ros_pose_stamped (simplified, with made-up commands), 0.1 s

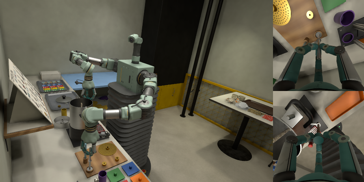R 391 -77 1022, 0 0 -100, -97 -26 0, 31, tips 0 -23 145, 22 11 147, -18 13 146. L 570 345 898, 0 0 -100, -2 100 0, 5, tips 0 12 146, 8 -4 146, -9 -5 146. Base. Camera 909 1035 1573, -63 -69 -35, -77 63 12
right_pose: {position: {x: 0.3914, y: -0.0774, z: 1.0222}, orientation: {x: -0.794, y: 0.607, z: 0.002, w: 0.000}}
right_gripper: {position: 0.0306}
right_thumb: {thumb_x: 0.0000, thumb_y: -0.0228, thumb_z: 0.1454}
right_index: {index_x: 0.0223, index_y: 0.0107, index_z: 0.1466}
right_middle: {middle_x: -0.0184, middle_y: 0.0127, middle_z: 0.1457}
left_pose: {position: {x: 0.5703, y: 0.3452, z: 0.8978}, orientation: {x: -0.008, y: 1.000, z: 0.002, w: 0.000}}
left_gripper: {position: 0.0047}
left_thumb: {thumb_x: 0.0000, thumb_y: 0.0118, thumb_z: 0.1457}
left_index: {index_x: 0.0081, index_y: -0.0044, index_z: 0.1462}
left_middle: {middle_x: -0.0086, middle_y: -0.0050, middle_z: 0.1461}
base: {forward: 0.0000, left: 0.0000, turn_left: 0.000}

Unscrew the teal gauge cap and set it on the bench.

right_pose: {position: {x: 0.3911, y: -0.0777, z: 1.0231}, orientation: {x: -0.794, y: 0.607, z: 0.002, w: 0.000}}
right_gripper: {position: 0.0301}
right_thumb: {thumb_x: 0.0000, thumb_y: -0.0222, thumb_z: 0.1454}
right_index: {index_x: 0.0214, index_y: 0.0109, index_z: 0.1464}
right_middle: {middle_x: -0.0177, middle_y: 0.0120, middle_z: 0.1457}
left_pose: {position: {x: 0.5702, y: 0.3451, z: 0.8982}, orientation: {x: -0.008, y: 1.000, z: 0.002, w: 0.001}}
left_gripper: {position: 0.0000}
left_thumb: {thumb_x: 0.0000, thumb_y: 0.0038, thumb_z: 0.1417}
left_index: {index_x: -0.0027, index_y: 0.0013, index_z: 0.1397}
left_middle: {middle_x: 0.0026, middle_y: 0.0014, middle_z: 0.1399}
